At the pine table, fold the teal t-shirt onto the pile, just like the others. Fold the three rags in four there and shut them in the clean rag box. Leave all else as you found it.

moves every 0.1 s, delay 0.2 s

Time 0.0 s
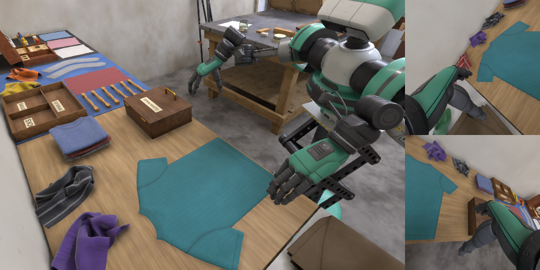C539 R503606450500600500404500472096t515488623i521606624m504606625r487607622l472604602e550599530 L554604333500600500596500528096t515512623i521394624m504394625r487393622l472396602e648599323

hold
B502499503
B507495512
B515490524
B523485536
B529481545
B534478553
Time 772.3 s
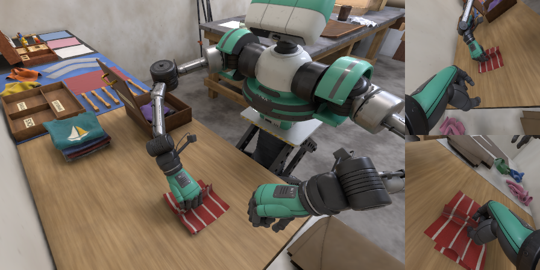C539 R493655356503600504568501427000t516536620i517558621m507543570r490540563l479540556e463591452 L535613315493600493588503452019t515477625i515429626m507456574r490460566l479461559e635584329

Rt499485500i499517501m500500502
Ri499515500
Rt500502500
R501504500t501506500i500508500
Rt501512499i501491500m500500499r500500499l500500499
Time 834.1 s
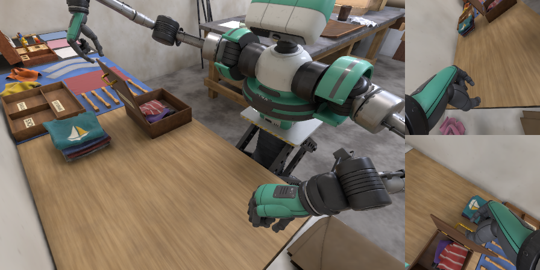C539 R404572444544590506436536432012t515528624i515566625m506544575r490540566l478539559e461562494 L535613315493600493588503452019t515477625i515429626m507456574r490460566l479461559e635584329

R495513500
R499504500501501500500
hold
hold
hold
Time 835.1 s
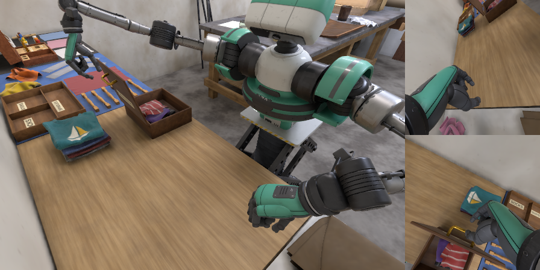C539 R400584444552585511434548442012t515528624i515566625m506544575r490540566l478539559e459564488 L535613315493600493588503452019t515477625i515429626m507456574r490460566l479461559e635584329

R503504501501500499500t500504499i500496499r500500499
R503504502501500499500t500499500i500501500m500500501r500500501
R503505502501500499500m500500501
R503505502501500499500
R503504502t500504499i500496499m500500499r500500499
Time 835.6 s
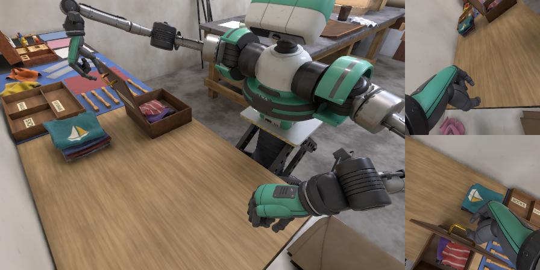C539 R402587445553584513435550443008t515531624i516563625m506544574r490540566l478539559e459566490 L535613315493600493588503452019t515477625i515429626m507456574r490460566l479461559e635584329

R503504502501500499500t500500501i500500501m500500499r500500499
R502505502t500504499i500497499
R503505502501500499500t501511497i501490497m500500497r500500497l501500497e501500505
R503504502t500498500i500501500m500500501r500500501l501500500e501498506
R503504501i499505502r500500501l500500501e500501505
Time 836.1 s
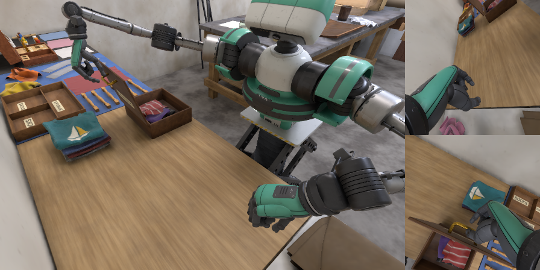C539 R403590446554583514436552443005t515533624i516561624m506544573r490540565l478539559e459568492 L535613315493600493588503452019t515477625i515429626m507456574r490460566l479461559e635584329

R503505501
R503504501500500499500
R504504501
R504504501
R504504502
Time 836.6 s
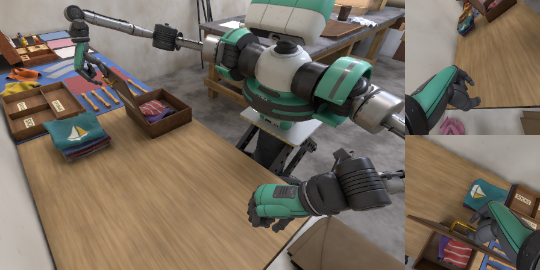C539 R404592446555582514436553444009t515530624i515564626m506544574r490540566l478539560e460568495 L535613315493600493588503452019t515477625i515429626m507456574r490460566l479461559e635584329

R503505501
R503505501
R503504500
R503503500
R502502500
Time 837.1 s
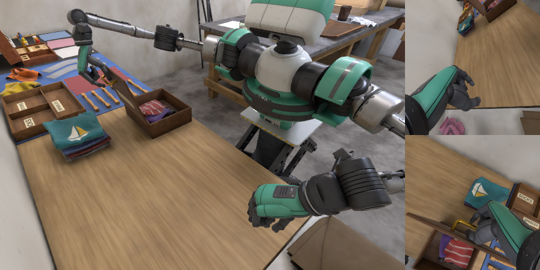C539 R406595447555582515437553444009t515530624i515564626m506544574r490540566l478539560e460570498 L535613315493600493588503452019t515477625i515429626m507456574r490460566l479461559e635584329

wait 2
Rt500501501i500499500
Rt500503500i500496499m500500499
Rt500501500i500498500m499500500
Rt500502500i500498500m499500500
Rt500506499i501495499m500500499r500500499l501500499
Rt500501500i500499500m501500500r500501500l501500500
Rt500504499i500495499m500500499
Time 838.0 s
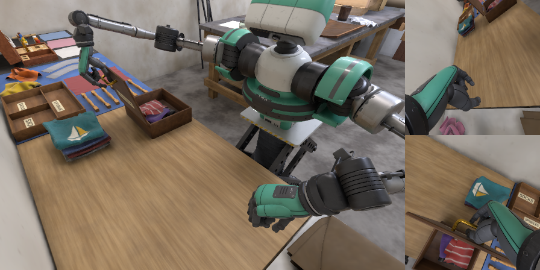C539 R407595447555582514437553444006t515531624i515561626m506543574r490540566l478539560e461571499 L535613315493600493588503452019t515477625i515429626m507456574r490460566l479461559e635584329

Rt500499500i500501500m500500501r500500501
Rt500501500i500499500
Rt501506499i501495499m500500499r500500499l500500499
Rt501511496i502489496m500500497r500500497l500500497
Rt500498501i500502501m500500501r499500500l500500501
Rt500502499i500501500m500500501l500500501
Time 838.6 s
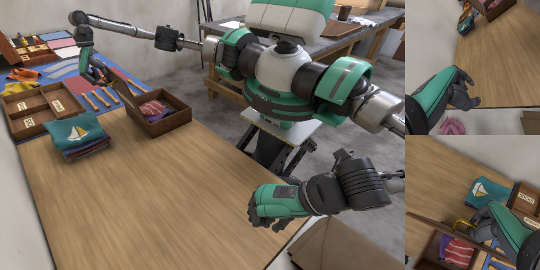C539 R407595447555582514437553444000t516537624i517554624m506544573r490540565l479539559e461571499 L535613315493600493588503452019t515477625i515429626m507456574r490460566l479461559e635584329

Rt500507498i500495498m500500498r500501498l500500499
Rt501513496i502489496r500500497
Rm500500497l501500497
Rm500500497r500500497l501501498
Ri501491497m500500497l501501498
Rm500500497r500500497l500500498
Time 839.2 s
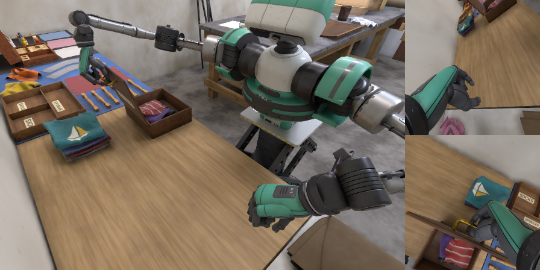C539 R407595447555582514437553444000t515539623i517552624m506544571r490540563l479539557e461571499 L535613315493600493588503452019t515477625i515429626m507456574r490460566l479461559e635584329

Rm500500497r500501497l500500498
hold
Rt501509497i501493497m500500497r500501497l500501498
R500499500t501508498i501494498l500501498
R502498501i501495498m500501498r500501498
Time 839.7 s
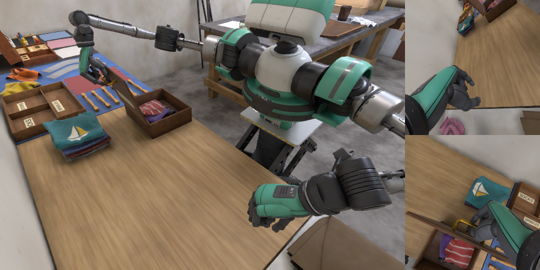C539 R407595447555582514436553444000t515539623i517552624m506544566r490541559l479540554e461571499 L535613315493600493588503452019t515477625i515429626m507456574r490460566l479461559e635584329

R505496504500500501500t501507498m500501498l500501499
R510494507499499502500t501505498i501495498r500501499
R514492510t500503499i500496499
R516492512498500502500m500500501r500501501
R515492512497500503500i501495498l501499501
